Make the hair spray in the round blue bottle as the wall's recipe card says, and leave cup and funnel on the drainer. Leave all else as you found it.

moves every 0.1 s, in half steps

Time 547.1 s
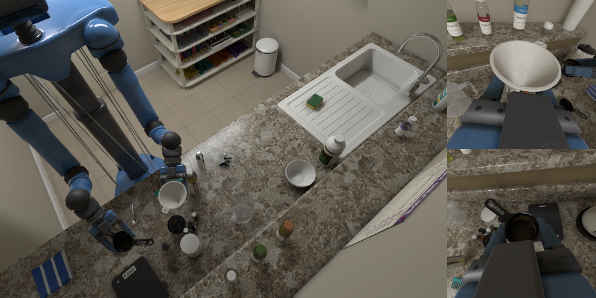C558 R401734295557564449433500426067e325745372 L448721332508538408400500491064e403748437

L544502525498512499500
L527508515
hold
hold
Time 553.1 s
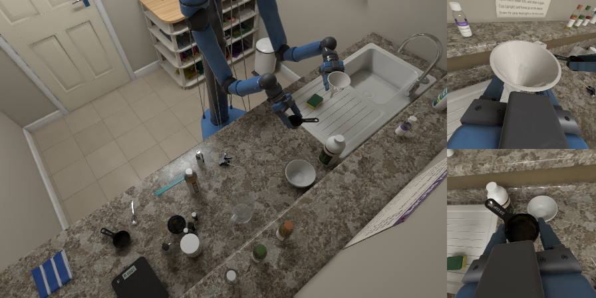C558 R577734431557564449433500425067e498745505 L629722471506537407400501494064e580747572

B500528500
B500524501
B500521500
B500517500
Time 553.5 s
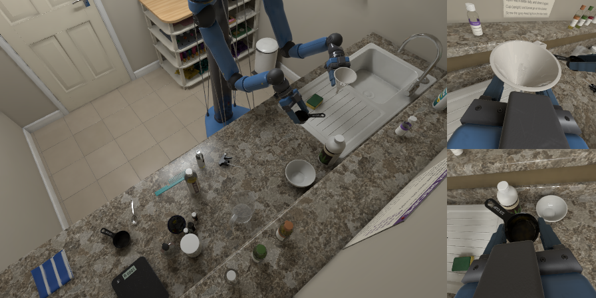C558 R586734437557564449434500425067e507745512 L637722477506537407400501494064e589747579

B500513500
B500509500
B500505500
hold
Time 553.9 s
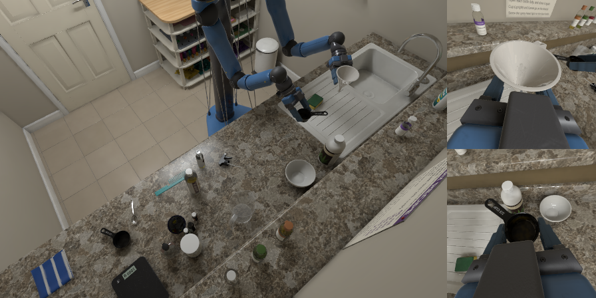C558 R588734439557564449434500425067e511745514 L640722480506537407400500494064e592747582

hold
hold
hold
hold
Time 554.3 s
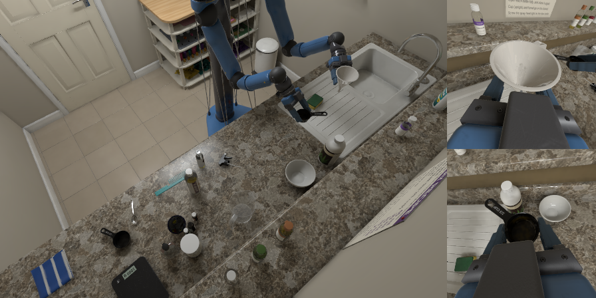C558 R588734439557564449434500425067e511745514 L639722479506537407400501494064e592747582

hold
hold
hold
hold
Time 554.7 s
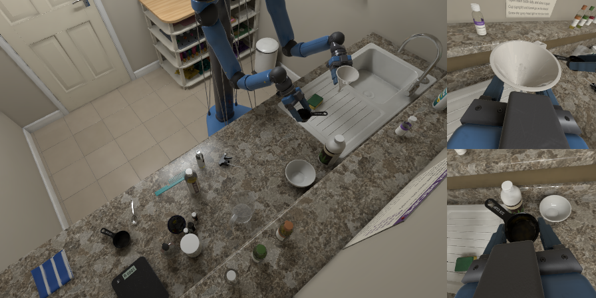C558 R588734439557564449434500425067e511745514 L639722479506537407400501494064e592747582

hold
hold
hold
R510510510500496500500 L507514510508496503500
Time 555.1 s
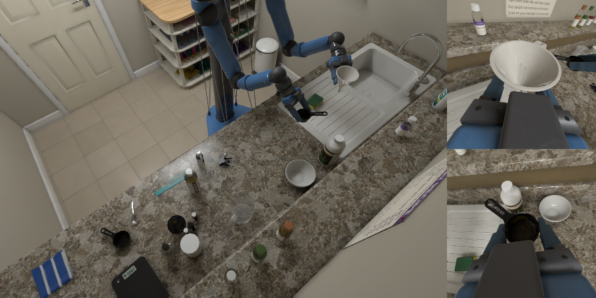C558 R588734439557564449434500425067e511745514 L639722480506538408400500494064e592747582

R522526521500492500500 L514532521517490508500
R535546536500486500500 L524554535528484513500
R548560549500480500500 L534572548535478516500
R556568555500476500500 L539582555540474520500
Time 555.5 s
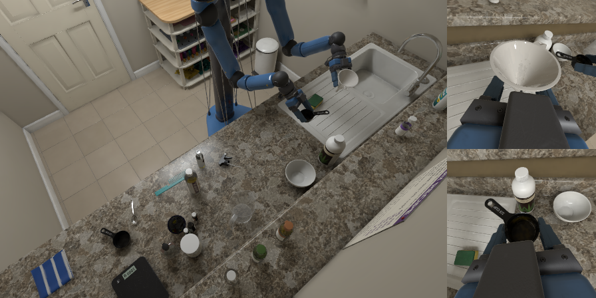C558 R597745448563565457444500417067e510748519 L645736488513558420402493479064e593747583

R558570556498476499500 L539584557542474521500
R557572558500476500500 L537582558543474520500
R555570557500476500500 L535582556544474521500
R555570557501476498500 L535582559544474521500
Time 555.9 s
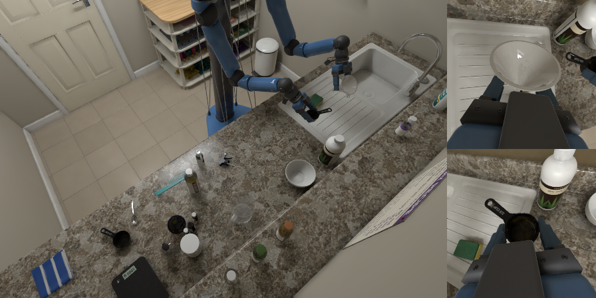C558 R610761460570564469460500409067e510750524 L654754501515583446411488457064e595746582

R555570557501476498500 L535580559543474520500
R555570557500478500500 L533580560543474520500
R555570557500478500500 L533578560543474520500
R557570558500476500500 L533576560543474520500
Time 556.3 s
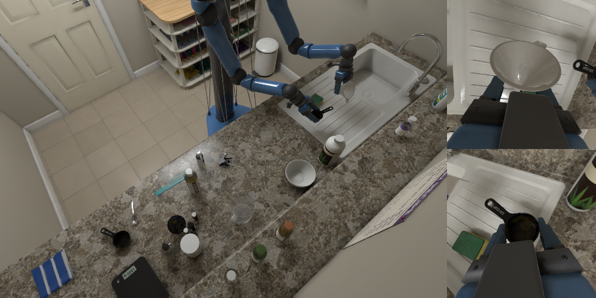C558 R622777473574564482476500403067e512750527 L661772514508597478423492437064e600742579

R552568554500476500500 L529574557541474519500
R538566539501484498500 L523570545532480514500
R525560524501490498500 L516564529521488508500
R509546512 L505550514512494504500
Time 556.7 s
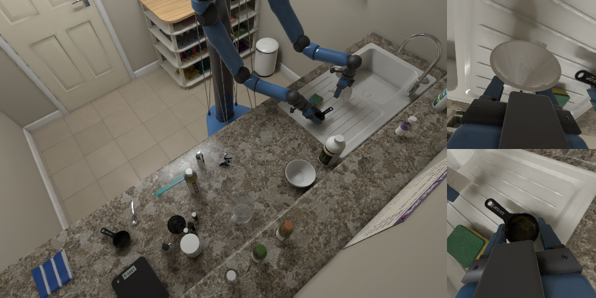C558 R630791480576564490487501401067e517747527 L666788523500600500432500426064e606736576

R500532503498498499500 L499536504
R497520500 L497522500
R498510499 L499510502
L500504500
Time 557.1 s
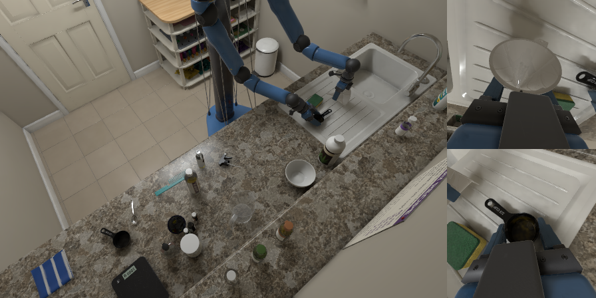C558 R630795480576564490488500401067e517747527 L666792523500600501433500426064e606735576

L500502500498500499497
L500500500500500500496
L500498500500500500509
hold
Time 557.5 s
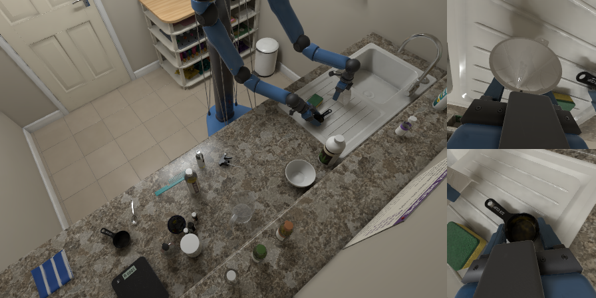C558 R630795480576564490488500401067e517747527 L666792523500600500433500426062e606735576

L497500500500500500497
hold
L500500500
hold
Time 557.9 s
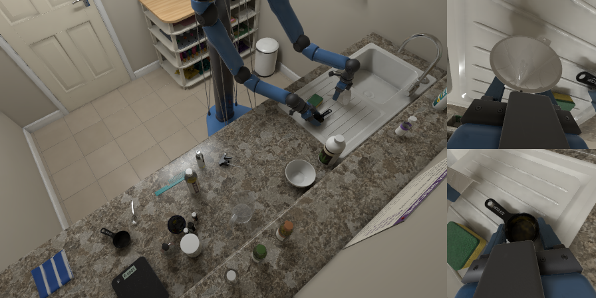C558 R630795480576564490487500401067e517747527 L666792523500600500433500426061e606735576

L500498500
hold
hold
hold
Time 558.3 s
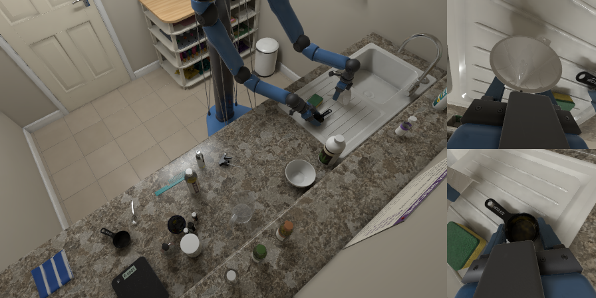C558 R630795480576564490487500401067e517747527 L666792523500600500433500426061e606735576

hold
hold
hold
R499500502500500500525 L500500500500500500532
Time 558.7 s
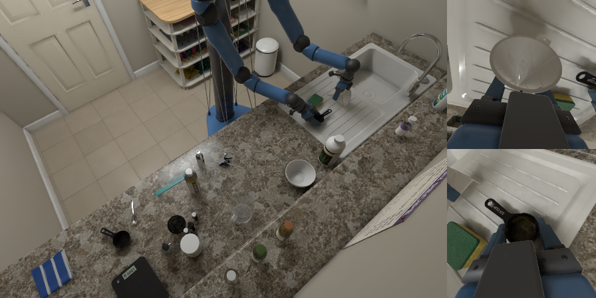C558 R630795480576564490487500401067e517747527 L666792523500600500433500426061e606735576

hold
hold
hold
hold
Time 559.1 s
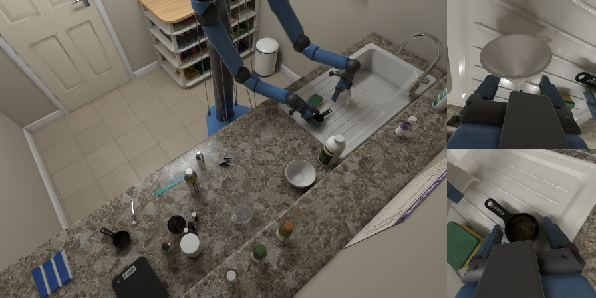C558 R630795481576564490488500401092e517747527 L666792523500600500433500426092e606735576

R500498500
hold
hold
hold
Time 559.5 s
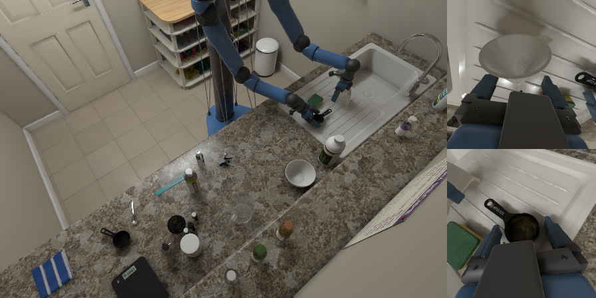C558 R630795481576564490488500401092e517747527 L666792523500600500433500426093e606735576

hold
hold
hold
hold
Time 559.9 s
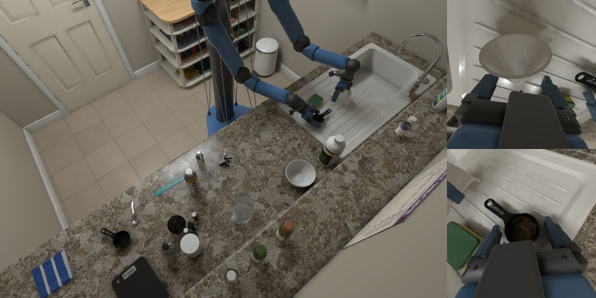C558 R630795481576564490487500401092e517747527 L666792523500600500433500426093e606735576

hold
hold
hold
R490490500 L499484502
